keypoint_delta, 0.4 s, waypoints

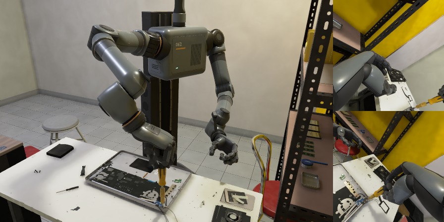R -11 407 598, 5 100 0, 98 -5 -17, 6, tips 16 31 123, 25 62 124, 6 45 63, -14 43 56. L 196 501 794, -56 4 -83, -83 -9 55, 40, tips 16 -18 123, 26 -75 124, 6 -75 124, -13 -40 67. Camera 582, 0 38 92, 100 -1 0

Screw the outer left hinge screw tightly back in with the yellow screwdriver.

R500503500506499499494500501t503515496i499486494m500500500r500500500 L500500500504500498496500503t500500500i500500500m500501500r500500499
